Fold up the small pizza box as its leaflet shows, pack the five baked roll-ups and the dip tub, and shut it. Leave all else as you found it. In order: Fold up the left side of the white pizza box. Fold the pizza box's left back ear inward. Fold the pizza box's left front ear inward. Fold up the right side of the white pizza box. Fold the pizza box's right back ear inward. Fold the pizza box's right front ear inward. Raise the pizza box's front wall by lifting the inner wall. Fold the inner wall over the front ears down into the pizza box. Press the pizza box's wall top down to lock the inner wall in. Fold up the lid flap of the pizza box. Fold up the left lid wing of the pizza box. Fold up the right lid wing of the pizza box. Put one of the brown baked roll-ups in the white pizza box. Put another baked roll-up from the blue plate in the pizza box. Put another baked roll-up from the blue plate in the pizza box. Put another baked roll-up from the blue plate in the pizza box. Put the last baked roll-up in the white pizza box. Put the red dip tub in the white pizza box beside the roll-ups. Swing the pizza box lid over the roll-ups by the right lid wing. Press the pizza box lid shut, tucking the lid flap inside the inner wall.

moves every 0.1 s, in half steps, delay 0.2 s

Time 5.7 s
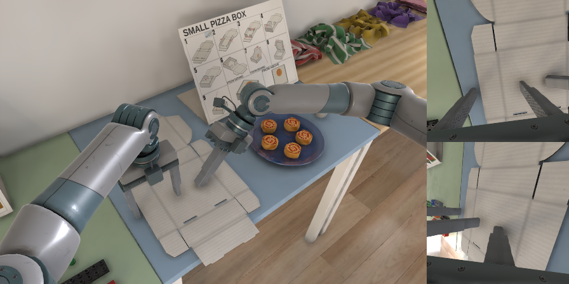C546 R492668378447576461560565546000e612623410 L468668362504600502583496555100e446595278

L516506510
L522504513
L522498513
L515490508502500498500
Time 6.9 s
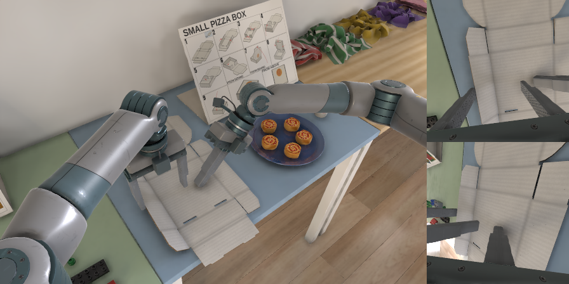C546 R492668378448576462561565546000e612623410 L472661365505600503583495556104e448592282

L530480520518500473500
L527482518516500475500
L532484521520500470500
L536488522521500468500
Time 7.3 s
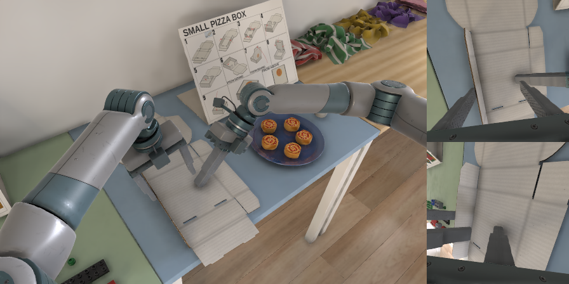C546 R492668378447576461560565546000e612623410 L478655369521597514581474553101e446595277

L538500524520500472500
L538512522513500482500
L531520519
L525516514
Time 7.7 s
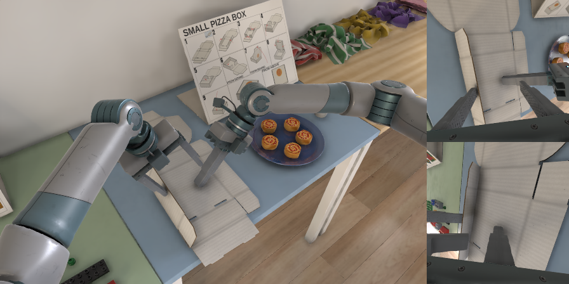C546 R492668378447576461560565546000e612623410 L484654373537590524575456549101e444600273

L507496503e500494502
L491476493e497490492
L470460479e489484471
L450456464500500498500
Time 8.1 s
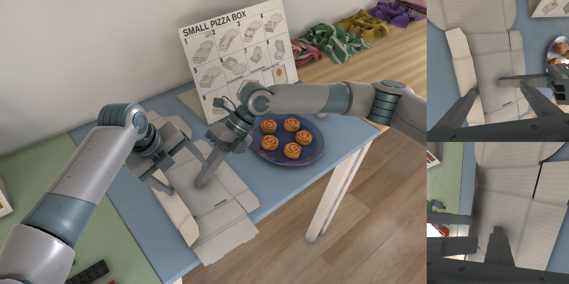C546 R492668378447576461560565546000e612623410 L486656374538589525575455549101e445602274

L436470456492500511500
L432482454485500521500
L452494469485500521500
L475498484
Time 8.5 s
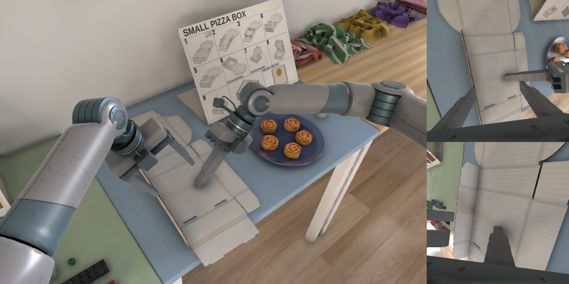C546 R492668378447576461560565546000e612623410 L477649368535591524576457550100e442599269

hold
hold
hold
L471508511498500502460
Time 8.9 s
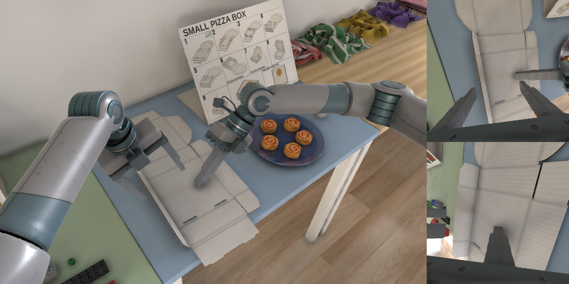C546 R492668378447576461560565546000e612623410 L472649365529594519578465552100e442595269

L441518524499500504460
L413528536497500505460
L400532543497500507460e519506554
L399542551497500507460e525506569
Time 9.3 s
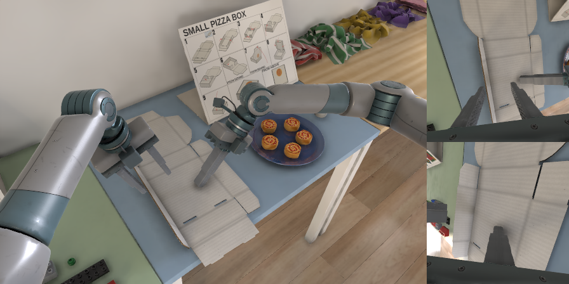C546 R492668378447576461560565546000e612623410 L466651368528594518579467552046e443596270

L410550559497500507480
L436564567
L463566571
L500548565
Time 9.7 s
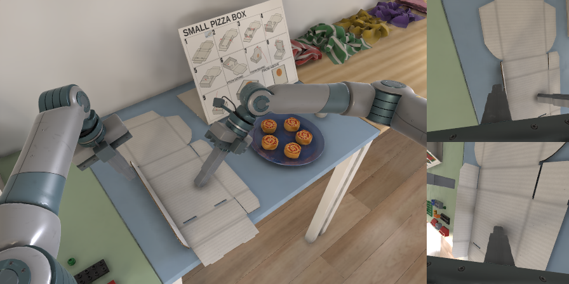C546 R492668378447576461560565546000e612623410 L449659378526595515580470552000e447597282

L533522555
L560496543
L574484529
L581478501505500495500e487494480
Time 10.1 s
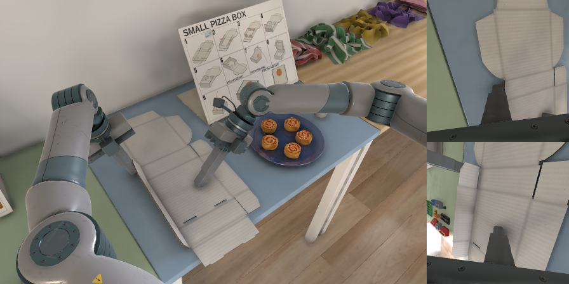C546 R492668378447576461560565546000e612623410 L449666389525596515580471553000e455602296

L581478473508500489500
L564484445510498486500
L546492432508500487500
L523502429
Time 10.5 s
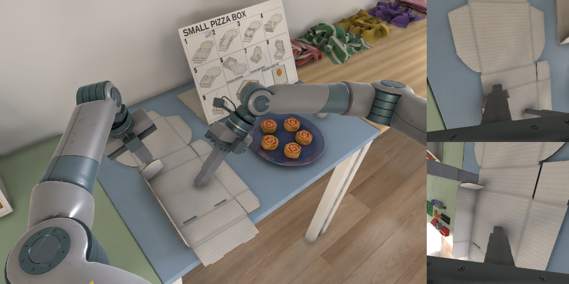C546 R492668378447576461560565546000e612623410 L464663388527594518579467552000e453601293

L506512434
L494514448501500496500
L489512459
L501506467
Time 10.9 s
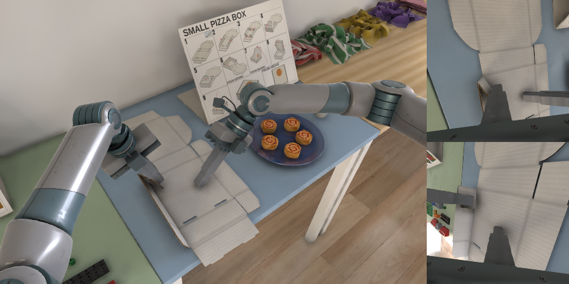C546 R492668378447576461560565546000e612623410 L467663376531593521577462551000e446603278

L518498473
L542482481e497488492
L553460487e498472502
L535430480
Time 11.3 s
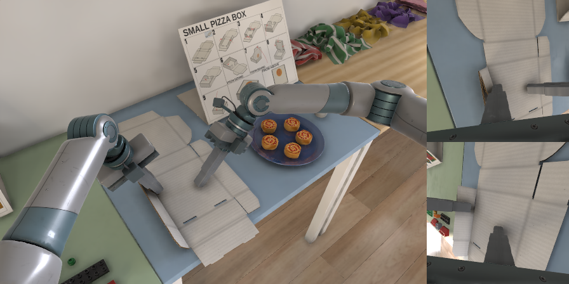C546 R492668378447576461560565546000e612623410 L469664371532592522577461551000e444605271

L510418462498500500500
L492440440496500503500
L491482420495500505500
L494514402493500507500
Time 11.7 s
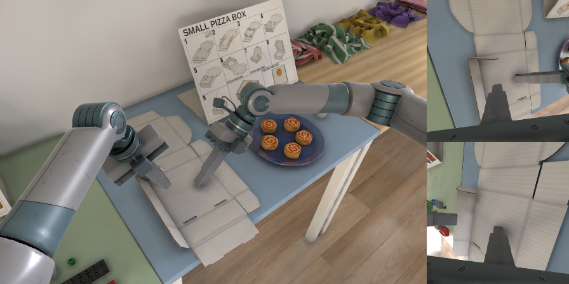C546 R492668378447576461560565546000e612623410 L474652366531592522577462551000e442599268

L496528387493500509500
L504536386493502509500
L517548392493502507500e489508419
Re493502497 L536560411e496516438
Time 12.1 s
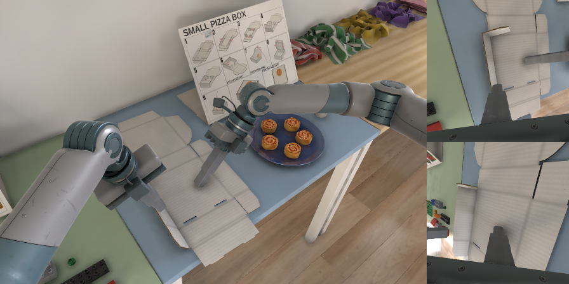C546 R492668378447576461560565546000e612623410 L473654348526595519579468552000e439598255

L552564435
L563546474498500500500
R501520494 L564520510
L561496541
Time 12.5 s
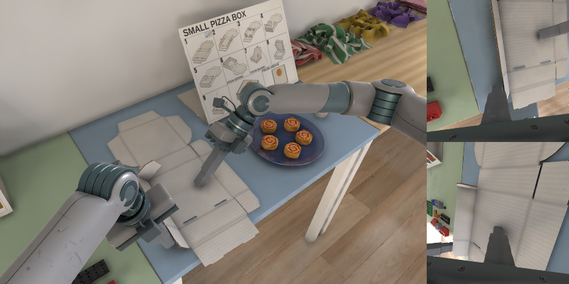C546 R492668378447576461560565546000e612622410 L479665333524596516580471553000e438600242

L556482558500500498500
L532478574503500493500
L508478584506500489500
L479486580510500486500
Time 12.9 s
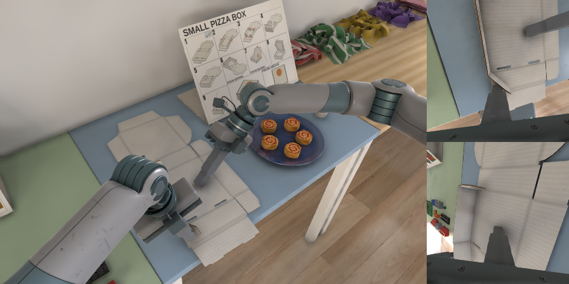C546 R492668378447576461560565546000e612622410 L490664340524596516580471553000e439602250

L460492567510500486500e506512525
L447502547e501506508
L442510530e501504504
L449514512e500508498
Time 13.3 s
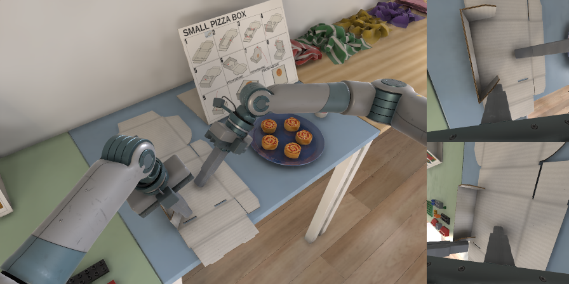C546 R492668378447576461560565546000e612622410 L486662354532593520577462551000e440603259

L458510505
L471506511
L484498525
L499482545
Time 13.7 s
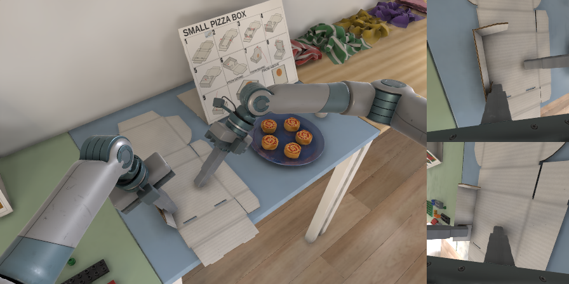C546 R492668378447576461560565546000e612622410 L477664357533592521577461551000e440604259

R501514494 L513462553
R501490494 L510444539
R501466494 L503438516
R501462494 L498454500
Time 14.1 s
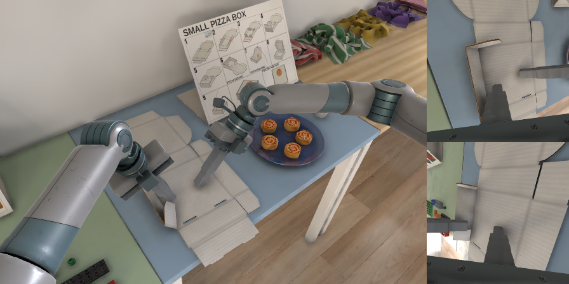C546 R492668378447576461560565545000e612622410 L477660364532592521577461551000e442603265

L499474494
R504490497
hold
hold
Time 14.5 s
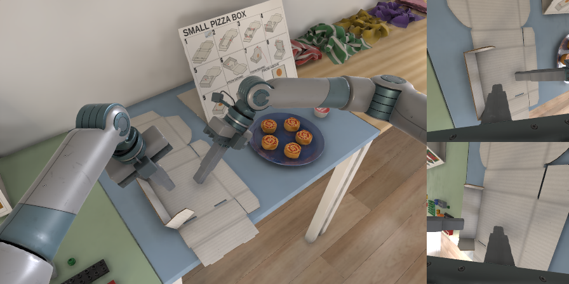C546 R492663377448576461561565546000e611620410 L477653365532592521577462551000e442599267

hold
hold
R504498497 L504498499
R504496497
hold
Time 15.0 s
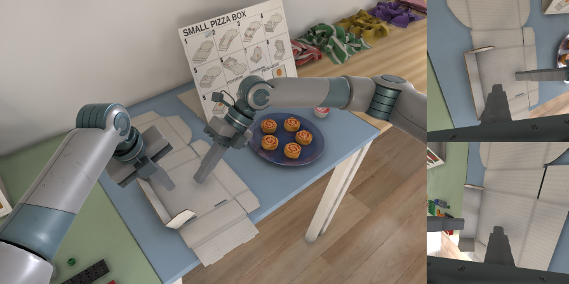C546 R492663377448576461561565546000e611619410 L477653365532592521577462551000e442599267

hold
hold
R521478515502500500540 L509504507507500491500
R537460526503500495540 L514510514512500484500
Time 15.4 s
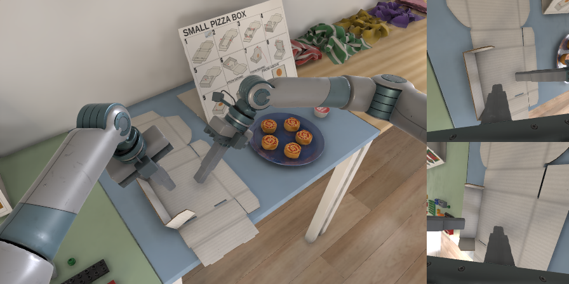C546 R492663377448576461561565546000e612619410 L477653365532592521577462551000e442599267

R539460528510502486540 L515514518517500477500
R531480519516502475540 L515512518517500477500
R524494512521502468540 L514514514516500475500
R522500513525504466523e448434490 L512516512517500477500e499538484
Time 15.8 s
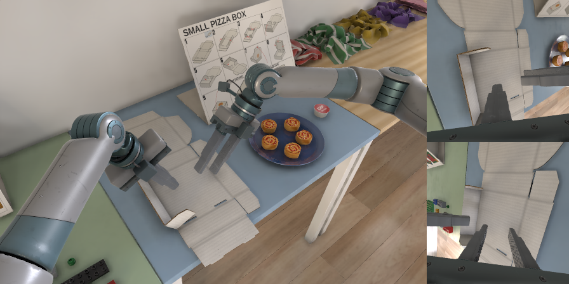C546 R498658381452580465565560548064e615615412 L479655368541587527573451548000e442603265

R523500515525504466500e443434487 L510530511513500482500e502538488
R523500515525504466500 L510540511510500488500e505540495
R523502515524504464500 L509548507505500493500
R521504515525504466500 L507548503
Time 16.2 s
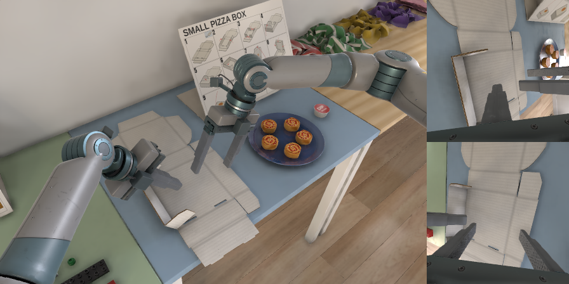C546 R501658383470593478576537553101e607603411 L481659370552578534565437543000e441610262

R520508513525502466500 L502540500
R520512511521502470500 L502532500
R515528508515502479500 L502522500
R511540504 L502522500
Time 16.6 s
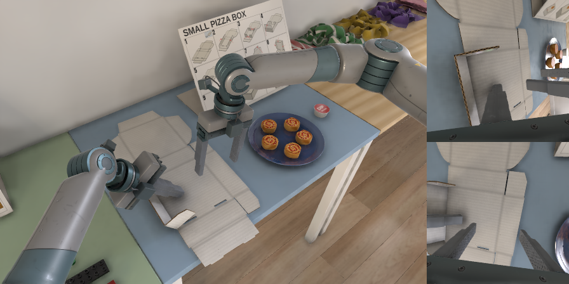C546 R505659386490599493582512556101e596595407 L481668371554576535564435542000e442616262

R505536503 L502522500
R502518502
R500504500
hold
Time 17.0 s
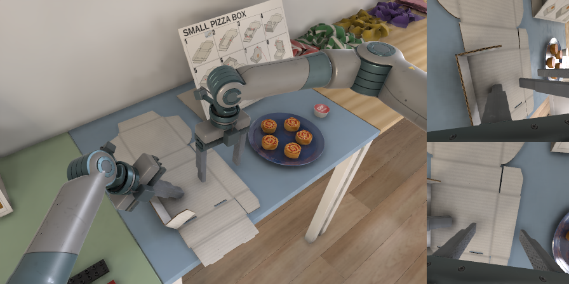C546 R506665387497600498583504555101e592595405 L481668371555576536563434541000e443618261

hold
hold
hold
R500500502
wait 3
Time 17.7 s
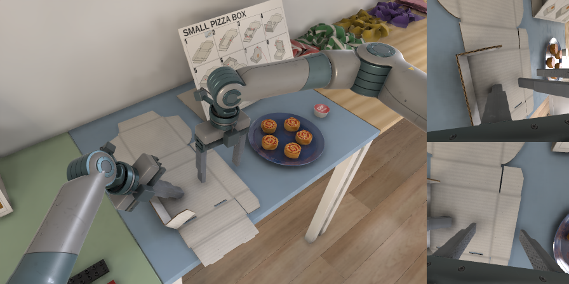C546 R506665387497600498583504555101e592596405 L481668371555575536563434541000e443618261

R498516502
R496530503
R494530499
R491518495
R487506492
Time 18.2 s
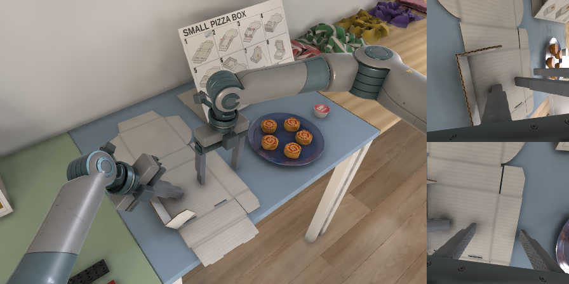C546 R505669387497600498583504555101e591598405 L481668371555575536563434541000e443618261

R480504487
R482496487498498502500
R486490490
R488480490
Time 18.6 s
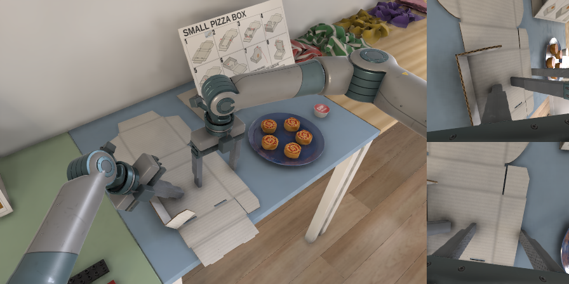C546 R504670386498600499584502555102e589599403 L481668371555576536563434541000e443618262

R486472490
R481464485e489476494 Le503508506
R477458481497500505506
R470450477490500516500
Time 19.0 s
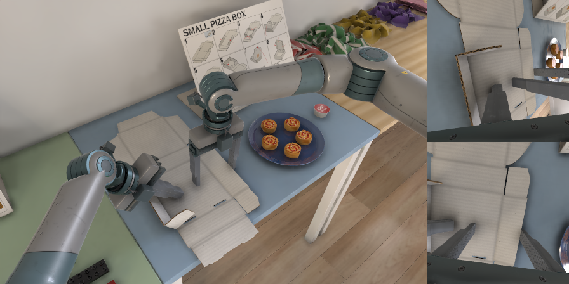C546 R503667386498600499583502555104e588597403 L481668371554576536563435542000e443618261

R463450472482500527500
R463460472479500532500
R468474475480500530500
R472480480482500527500
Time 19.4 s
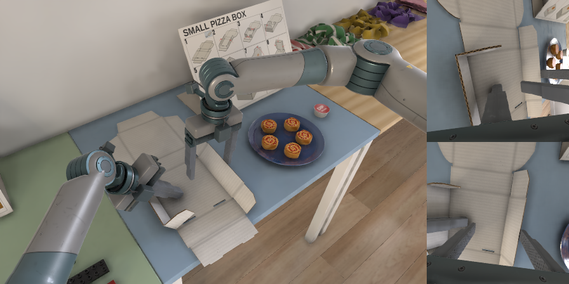C546 R498658383490599494583512555102e588593403 L481668371554576536563435541000e443618261

R475482482482500525500
R470486479480500530500
R466490475479500534500 L506520499
R466502475482500529510
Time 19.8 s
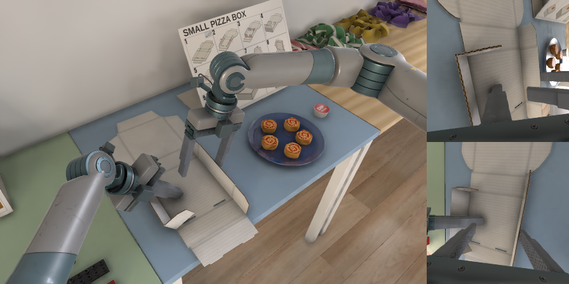C546 R494654380475596484580530553101e593597406 L481668371554576536563435541000e443618261

R468514477487500518500
R472520480491498510489
R479518485
R497498496
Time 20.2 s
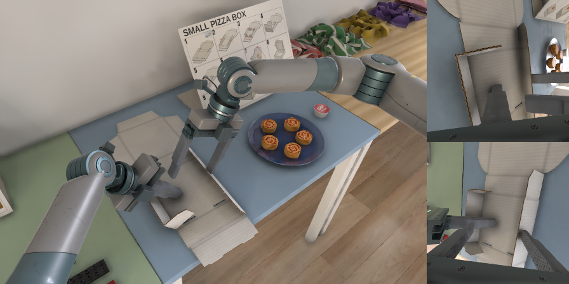C546 R488655376462589475574545550111e597604407 L481668371554576536563435541000e443618261

R511476506
R531460519e535480517
R552454534500500500500
R568466544508500489500
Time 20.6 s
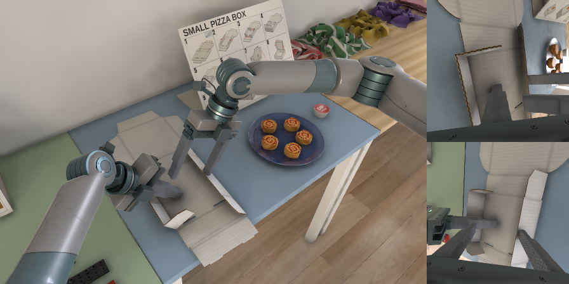C546 R488654376462589474574546550100e596605407 L481668371554576536563435541000e443618261

R571484547515500477500
R550496532513500480500
R525498516
hold
